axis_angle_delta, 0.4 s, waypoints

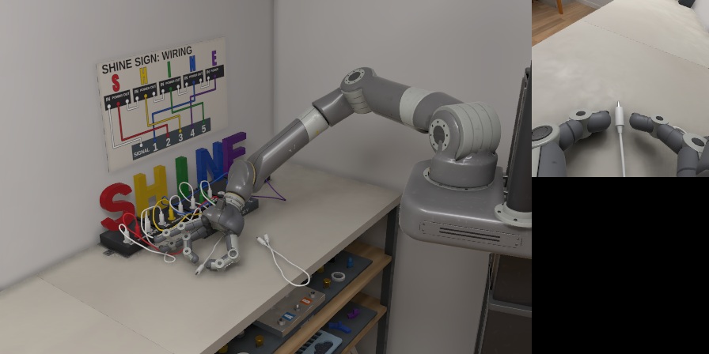R 647 114 19, 13 82 -56, 98 -4 18, 23, tips 0 -24 158, 30 125 157, 0 22 160, -30 125 157. Base. Camera 57 1248 804, 31 -86 -40, -94 -34 -1

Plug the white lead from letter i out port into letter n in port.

position: 0.1 0.1 -0.9; rotation: -0.16 -0.07 0.98 0.6; gripper: 2.4; thumb: 0.0 0.0 0.1; index: 0.0 0.0 0.0; middle: 0.0 0.1 0.0; ring: 0.0 0.0 0.0
base: 0.0 0.0 0.0
